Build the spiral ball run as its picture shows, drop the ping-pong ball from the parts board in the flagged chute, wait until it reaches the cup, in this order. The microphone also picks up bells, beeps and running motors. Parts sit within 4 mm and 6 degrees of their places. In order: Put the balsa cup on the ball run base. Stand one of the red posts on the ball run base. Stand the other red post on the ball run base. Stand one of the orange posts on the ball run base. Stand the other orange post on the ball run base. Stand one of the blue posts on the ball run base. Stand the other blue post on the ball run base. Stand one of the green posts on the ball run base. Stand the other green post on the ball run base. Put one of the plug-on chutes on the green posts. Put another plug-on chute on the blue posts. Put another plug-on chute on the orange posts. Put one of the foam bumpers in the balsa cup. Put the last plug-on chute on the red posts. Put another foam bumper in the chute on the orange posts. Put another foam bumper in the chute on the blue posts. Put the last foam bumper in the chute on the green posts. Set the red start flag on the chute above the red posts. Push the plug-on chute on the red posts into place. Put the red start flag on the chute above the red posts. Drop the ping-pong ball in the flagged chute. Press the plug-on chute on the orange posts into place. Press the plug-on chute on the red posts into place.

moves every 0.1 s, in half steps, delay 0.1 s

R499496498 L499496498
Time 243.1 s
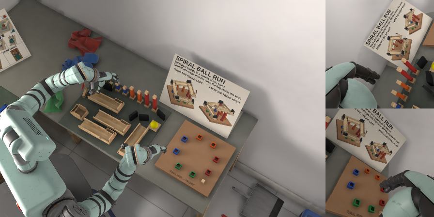C561 R495876402500600500580500560081t513490603i518589604m503589605e445890359 L441860481500600500420500440081t513510603i518411604m503410605e369865481

R511488480503496497500e518502486
R528476456508490492500e545506464
R542466434511486488500e565508442
R551458422512484485500e581502420 L502496494
R554456419514482485500e590496393
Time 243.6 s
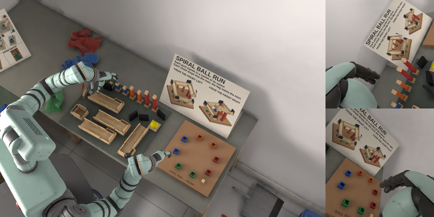C561 R504869390509599507573489567081t513490603i518589604m503589605e458891347 L441860481500600500420500440081t513510603i518411604m503410605e369865481

R554456419516482486500e582488383
R552454419516482486500
R552454419516482488500
R554456421518482488500e523486459
R554456421518484488500e520486470
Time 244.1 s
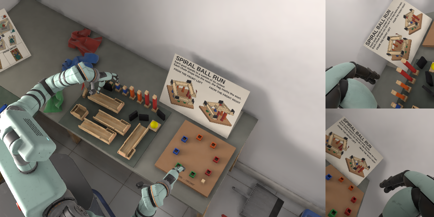C561 R519857368519595525558469576081t513490603i518589604m503589605e472888323 L441860480500600500420500440081t513510603i518411604m503410605e369865481

R554458421518484488500e524480471
R554458419518482488500e528476470
R554456421518484488500e532470471
R553458423517484490500e534466472
R550462428517484490500e532464473
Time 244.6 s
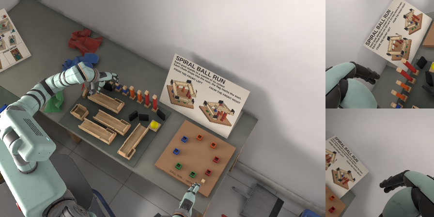C561 R534845346522587545540450577081t513490603i518589604m503589605e480880314 L441860480500600500420500440081t513510603i518411604m503410605e370865481

R543464437515486491500e529464477
R528474456510492494500e521472485
R509488482
hold
hold
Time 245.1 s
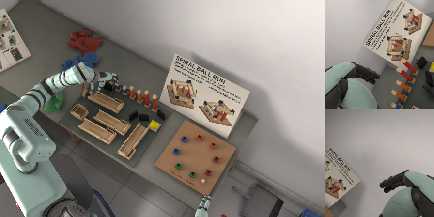C561 R541840336523582553532442575081t513490603i518589604m503589605e484874309 L441860480500600500420500440081t513510603i518411604m503410605e370865481

hold
hold
R496494501
hold
hold
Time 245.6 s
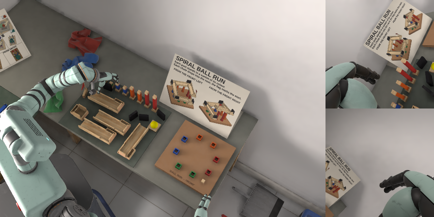C561 R541840337523582553532443575081t513490603i518589604m503589605e484874309 L441860480500600500420500440081t513510603i518411604m503410605e370865481

hold
B501497502
B504490506
B508482512
B513473518
B517464524
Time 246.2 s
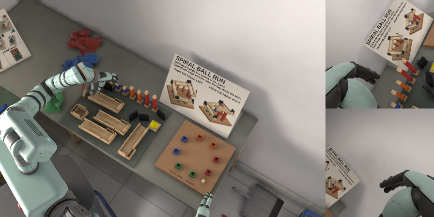C561 R546839339522582553530443576081t513490603i518589604m503589605e494874309 L442860479500600499422500438081t513510603i518411604m503410605e373866476

B520456529
B522450533
B525446536
B527443538
B527441539
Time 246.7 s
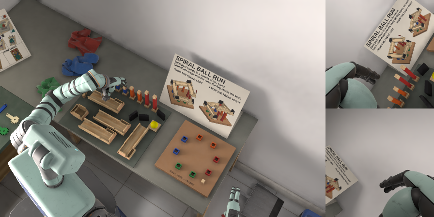C561 R575840346515582556521442579081t513490603i518589604m503589605e527874311 L455860472500600500430500429081t513510603i518411604m503410605e386866460

B528440540
B528442539
B526444537
B524448534
B521454530
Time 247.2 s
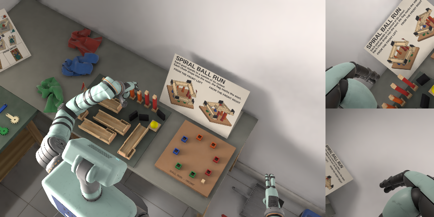C561 R608840359506582557509443581081t513490603i518589604m503589605e564874317 L470860467500600500441500419081t513510603i518411604m503410605e402866445

B518461526
B514468521
B510476516
B506486510
hold
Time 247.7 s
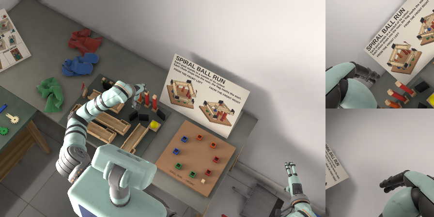C561 R624840369501582557502443582081t513490603i518589604m503589605e582874322 L478860465500600500448500414081t513510603i518411604m503410605e411866438

hold
hold
hold
hold
hold
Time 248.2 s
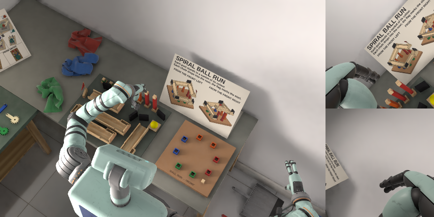C561 R624840369501582557501443582081t513490603i518589604m503589605e582874323 L477860465500600500448500414081t513510603i518411604m503410605e411865438

hold
hold
L490500499m500501500
L469516506t500495501i500505501m500505500e470510488
L445532513e447524472
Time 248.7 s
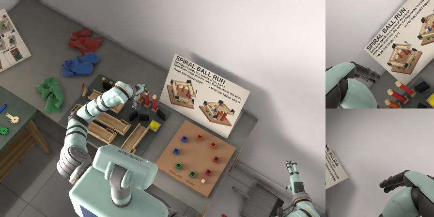C561 R624840369501582557502443582081t513490603i518589604m503589605e582874323 L477861465500600500448500414081t513510603i518411604m503411605e408866437

L428544516i500505501m500505500e449544451
L419550518t500494501i500503501m500501500e456554439
L415552517t500486502i500508502m500504501e459554436
L415552517t500496501i500502500m500502500e463548437
L416552520t500491501i500506501m500504500e469540438
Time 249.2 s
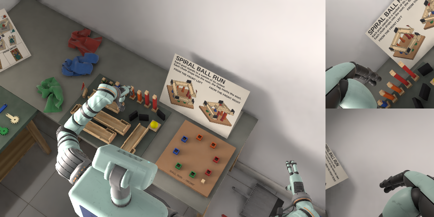C561 R624840369501582557502443582081t513490603i518589604m503589605e582874323 L456874470501600500448500414068t513499606i518420607m504417606e395880421

L416552520t500507499i500496499m500500499e472532439
L416554520m500499500e476528442
L414552519e478524449
L416552520e481518454
L416552520e484514459
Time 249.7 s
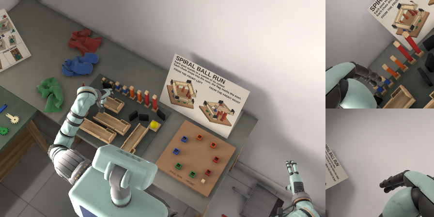C561 R624840369501582557502443582081t513490603i518589604m503589605e582874323 L433890476501600499448500414073t513503605i518418606m504417605e387887405

L417554518e487510463
L419556518e489508470
L421554519e492506477
L421556517e494504482
L423558517e497502489
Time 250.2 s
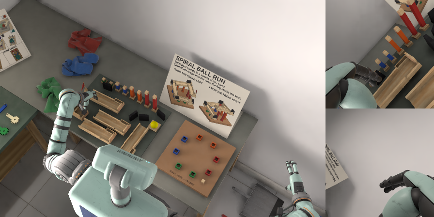C561 R624840369501582557502443582081t513490603i518589604m503589605e582874323 L410905482501600499448500414074t513504605i518417606m504417605e384889397

L430558515e499502496
L449556512e505504497
L467550508e508506500
L485528502
hold
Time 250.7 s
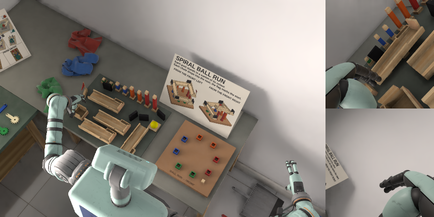C561 R624840369501582557502443582081t513490603i518589604m503589605e582874323 L395921486500600499448500414074t513504605i518417606m504417605e385890396

hold
hold
hold
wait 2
L498494499
hold
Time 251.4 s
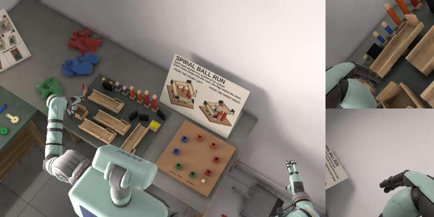C561 R624840369501582557502443582081t513490603i518589604m503589605e582874323 L396921486500600500448500414074t513504605i518417606m504417605e385890396

L501496498
hold
hold
L500508500t500496500i500503500m500505500
L500518500
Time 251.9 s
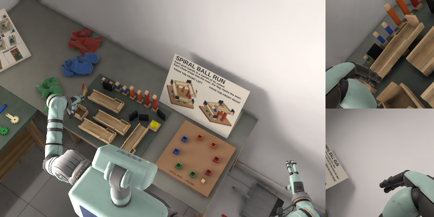C561 R624840369501582557502443582081t513490603i518589604m503589605e582874323 L396921486500600500448500414074t513504605i518417606m504417605e385890396

L501520498i500503500
L501520498t500497500i500503500m500505500
L499516498t500497500m500505500
L498510499i500503500m500505500
Lt500497500m500505500
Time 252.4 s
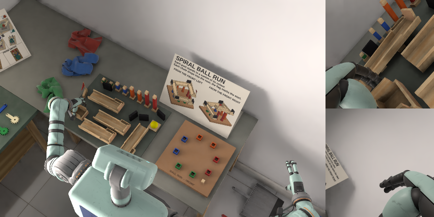C561 R624840369501582557502443582081t513490603i518589604m503589605e582874323 L396927486500600500448500414062t513498605i518422606m504425605e386891396

L501500498i500502500m500505500
Lt500497500i500503500m500505500
Lm500505500
Lt500502500m500500499
L498490499i500503500m500499500
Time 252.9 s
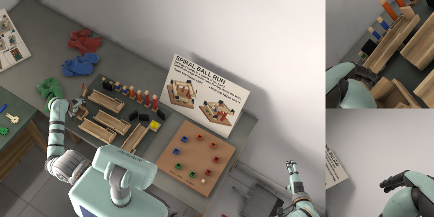C561 R624840369501582557502443582081t513490603i518589604m503589605e582874323 L396928486500600500448500414056t513496605i518426606m504431606e386891396

L498460499
L499426498t500502499
L499404498i500503500e476478514
L499394498t500502500e474472522
L500390500i500503499e466464526
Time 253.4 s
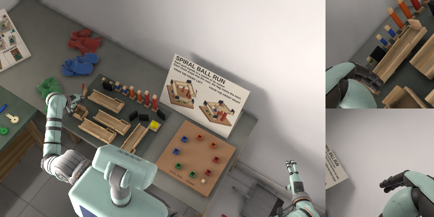C561 R624840369501582557502443582081t513490603i518589604m503589605e582874323 L396911486500600500449500414058t513499604i518430606m504429606e381886398

L500390500i500504499e461456529
L498396499i500505500e463452530
L499410498t500501500i500505500e468456527
L499446498i500505501
Li500505500
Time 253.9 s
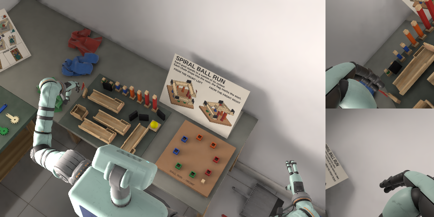C561 R624840369501582557502443582081t513490603i518589604m503589605e582874323 L396885486500600500449500414056t513501605i517436605m504429606e372876405

Li500505500
Lt500501500i500506500
Li500506500
L501496498i500506500
Lt500501500i500506500
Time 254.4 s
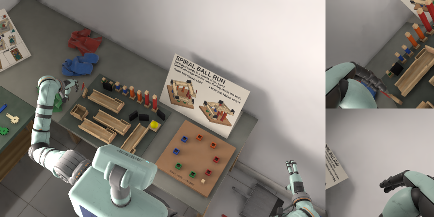C561 R624840369501582557502443582081t513490603i518589604m503589605e582874323 L396884486500600500448500414053t513502605i517444606m504429606e372875405

Li500506500
Li500506500
Li500506500
Li500506500
Li500507500
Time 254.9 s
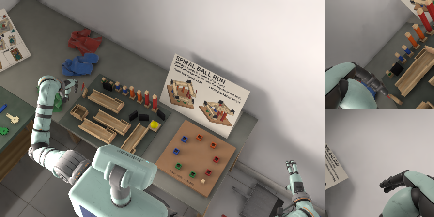C561 R624840369501582557502443582081t513490603i518589604m503589605e582874323 L396884486500600500448500414050t513503605i517452606m504429606e372875405

Lt500494500i500504498m500503499
Lt500499500i500502500m500502500
Lt500496500i500501500m500505500
Lt500497499m500505500
Lt500497500m500505500
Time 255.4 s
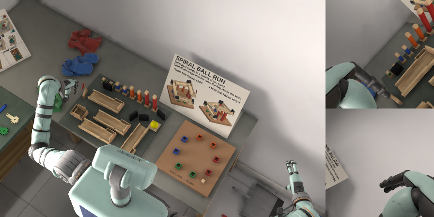C561 R624840369501582557502443582081t513490603i518589604m503589605e582874323 L396884486500600500448500414042t513500605i518457606m504433605e372875405

Lt500496500m500505500
Lt500494500i500501500m500505500
Lm500505500
Lt500494500m500505500
Lt500493500m500505500
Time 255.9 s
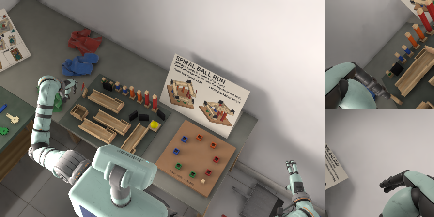C561 R624840369501582557502443582081t513490603i518589604m503589605e582874323 L396884486500600500448500414030t513492604i517459605m504440605e372875405

Lt500492500m500505500
Lt500492500m500505500
Lt500493500m500505500
Lt500493500m500505500
Lt500493500m500505500
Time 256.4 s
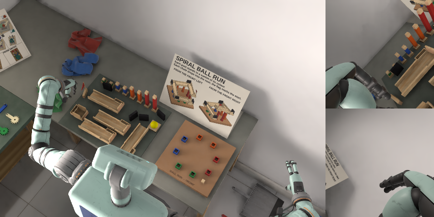C561 R624840369501582557502443582081t513490603i518589604m503589605e582874323 L396884486500600500448500414017t513482605i517459605m504448605e372875405

Lt500493500m500505500
Lt500493500m500505500
Lt500494500m500505500
Lt500494500m500505500
L499480498t500494500m500504500
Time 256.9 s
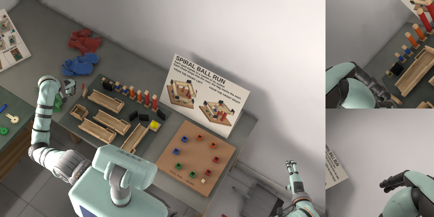C561 R624840369501582557502443582081t513490603i518589604m503589605e582874323 L396884486500600500448500414003t513473605i517459605m504455606e372875405

L499456498t499494500
L499438498t499494500
L499432498t500494499e482458520
L501448498t501493498i500504499m500502499e490470516
Lt501489496i499506497m500504498
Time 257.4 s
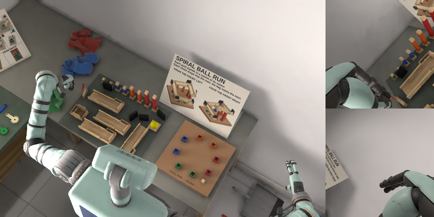C561 R624840369501582557502443582081t513490603i518589604m503589605e582874323 L396871486500600500448500414000t512467605i518458605m504458606e367866409

Lt502485494i499510496m500505497
Lt502484493i499511495m500505497
L499496498
L499496498t502489496i498508497m500503499
Li496505498
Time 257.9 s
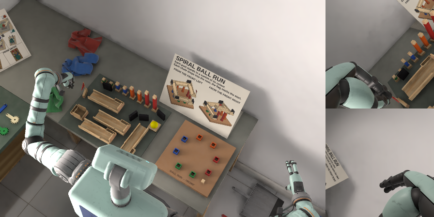C561 R624840369501582557502443582081t513490603i518589604m503589605e582874323 L396870486500600500448500414000t512462603i521462604m503460604e367866409

L499496498t502492497
Lt502494498i498505498m501502499
Lt503491496i499507497m501503498
L499498498
Lt504490496m501504498
Lt504487495i499509496m501505497
R501500498e502502492
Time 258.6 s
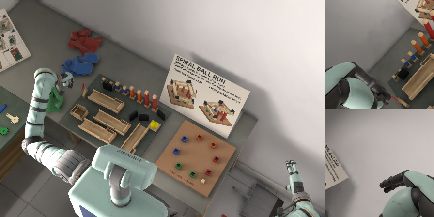C561 R624840369501582557502443582081t513490603i518589604m503589605e582874323 L395870486500600500448500414000t510462603i517460605m504458605e367866409

R501510498e509512442 L501508498e474482489
R501526498e516522399 L501526498m500506497e454470480
R501542498500500500500e516524391 L499540498500500500500e456478480
R501552498e511522402 L501548498e467490485
R500546500e509520426 L500546500500500500500e476500490
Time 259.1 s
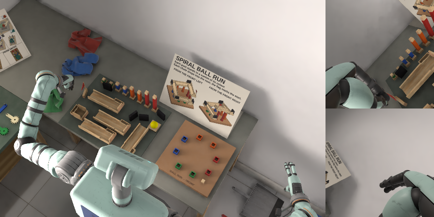C561 R624848370501583556502444583081t513490603i518589604m503590605e585879300 L395877486500600499449499414000t509463603i515461604m504457606e358862405

R500540500502500501500e508520446 L500540500e485508494
R500538500e507518456 L499536498e489512495
R499534498e506516460 L499534498e489512495
R497532495e506514460 L499534498e491510496
R498526493e507510465 L499528496e493512496
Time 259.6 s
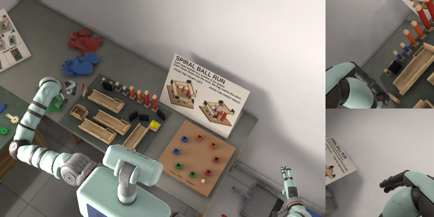C561 R624860370501582557502443582081t513490603i518589604m503590605e586884286 L396890487499600499449499414000t509462603i515461604m504457606e354865403

R497510495e508498471 L499510496e495504497
Re503490480 Le497492497
L499496498501500498500
hold
hold
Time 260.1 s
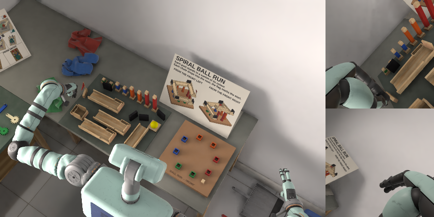C561 R624862369501582557502443582081t513490603i518589604m503590605e587883282 L395892486500600500449500414000t509462603i515461604m504457606e353865402

R501500498
L500512500503500505500t505492497i502506498m500503498
L501536498507498512500t504511503i502490503m499486502
L501558496511498520500t503533503i500465503m500466501
L501570496512498524500t502541501i502458500m500463499
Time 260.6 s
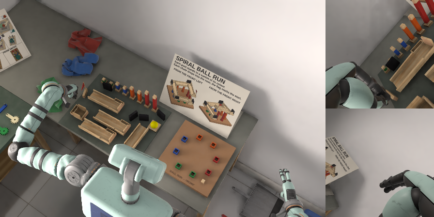C561 R624862369501582557502443582081t513490603i518589604m503590605e587883282 L395898486494600503449500414000t510465604i517457606m503452607e353868401

L503574497512496524500t502533499i501466498m500473498
L503574497514496524500i501483497m500487498
L503566495513498522500m500495499
L503556497510498517500
L501540498506498510500
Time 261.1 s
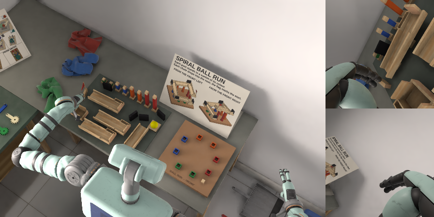C561 R624862369501582557502443582081t513490603i518589604m503590605e587883282 L396918486472595515452499412073t513503605i518418605m503418605e356878398

L501516498503500505500
hold
L499498498
hold
hold
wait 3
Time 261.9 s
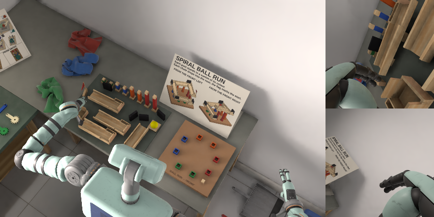C561 R624862369501582557502443582081t513490603i518589604m503590605e587883282 L396922486469594516452499412074t513504604i518418605m503418605e356879398

L501508498501500498500t500495500i500505500m500505500
L501518498
L498522499t500495500i500505500m500505500
L498520499t500495500i500505500m500505500
L501516498t499495500i500505500m500505500
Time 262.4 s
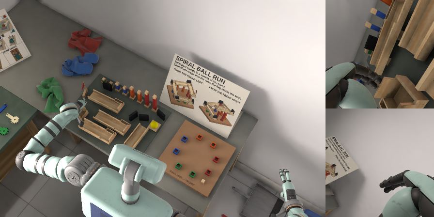C561 R624862369501582557502443582081t513490603i518589604m503590605e587883282 L396927486469594516452500412062t513498605i518424605m503423605e357882397

L501510498t499495500i500505500m500505500
Lt500495500i500505500m500505500
Lt500496500i500505500m500505500
L498498499t500501500i500501500m500505500
Lt500494500i500503500m500501500
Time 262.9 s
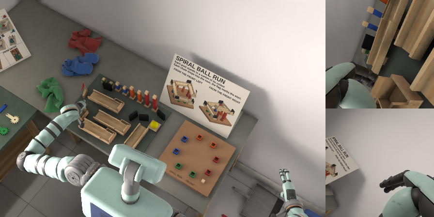C561 R624862369501582557502443582081t513490603i518589604m503590605e587883282 L396928486469594517452500412054t513495604i518429605m503429605e358883397

Lt501487500i500506500m500502500
L499498498t501480498i500510499m500503499
Lt501482498m500505499
Li500512499m500507499
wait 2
L503462497500502500500e495486505
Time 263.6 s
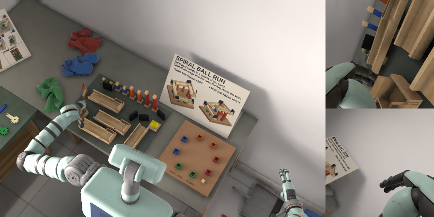C561 R624862369501582557502443582081t513490603i518589604m503590605e587883282 L396928486469594517452500412051t513493604i518430605m503429605e358883397

L512428493500506500500
L531420483500518500500
L548426473500530500500
L559442470500534500500
L562462469498536499500
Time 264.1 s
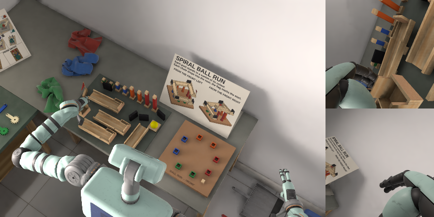C561 R624862369501582557502443582081t513490603i518589604m503590605e587883282 L404911482472594522438500421051t513493604i518430605m503429605e354872399

L562474469498538499500
L564482467501538498500
L562488467501538498500e505498514
L562492467499538498500e506498518
L562494467498538499500e508494525
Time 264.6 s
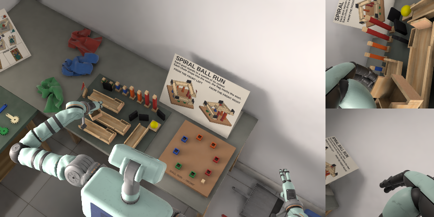C561 R624862369501582557502443582081t513490603i518589604m503590605e587883282 L424906472483594530413500451051t513493604i518430605m503429605e354869403

L564496467500540500500e507492527
L564498467501538498500
L562498467499538498500
L562496467499538498500
L562496467499538498500
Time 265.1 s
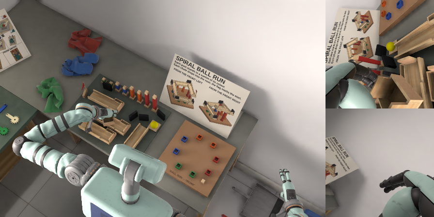C561 R624862369501582557502443582081t513490603i518589604m503590605e587883282 L440906464493594534402499481051t513493604i518430605m503429605e358866411

L563498465500538500500e520496542
L563498465501538498500
L562498467499540498500
L563498465498540499500
L563496465499538498500
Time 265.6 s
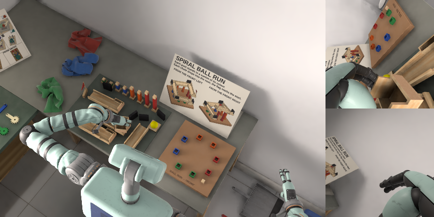C561 R624862369501582557502443582081t513490603i518589604m503590605e587883282 L458906455505594534402499518051t513493604i518430605m503429605e365865424

L563496465499538498500e546534547
L563496463501538498500
L563498465501538498500
L563498465498538499500
L563496463498538499500
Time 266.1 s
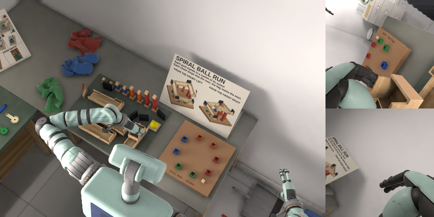C561 R624862369501582557502443582081t513490603i518589604m503590605e587883282 L476906445517594530414499551051t513493604i518430605m503429605e380873437

L563496463501538498500
L562496462501538498500
L562496462498538499500
L562496462498536499500e584528526
L562496462501536498500
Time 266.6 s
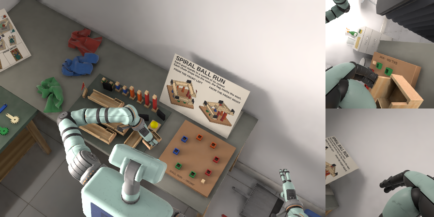C561 R624862369501582557502443582081t513490603i518589604m503590605e587883282 L494906434526594521438500579051t513493604i518430605m503429605e402881446

L562496462501538498500
L560496462500538500500
L560496460500536500500
L562498460501536498500
L562498462501536498500
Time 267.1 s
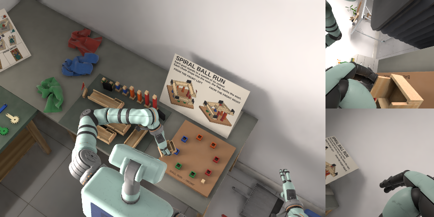C561 R624863369501582557502443582081t513490603i518589604m503590605e587883282 L514906422533594509474500596051t513493604i518430605m503429605e427883450

L560496462501536498500
L560496460501536498500
L562498460500536500500
L562498460500536500500
L560500460501536498500
